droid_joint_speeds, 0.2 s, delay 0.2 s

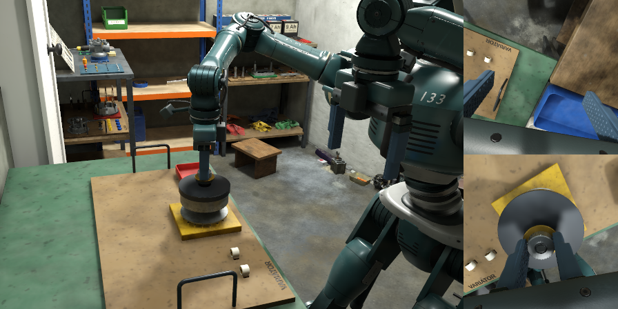R joints 118 41 -119 97 -70 78 74, 483 -212 145, 0 0 -100, -44 -90 0, 30. L joints 125 40 -93 100 -60 105 -117, 402 166 324, 1 0 -100, 0 100 0, 110. Torso joints 379. Base. Camera 884 617 599, -45 -79 -41, -88 48 4

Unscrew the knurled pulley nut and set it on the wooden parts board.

[-0.04, 0.03, 0.08, 0.00, -0.03, 0.06, -2.07, 1.00, 0.01, -0.01, 0.01, -0.02, 0.01, 0.02, 0.00, 0.00, -0.009, 0.000, 0.000, 0.00]
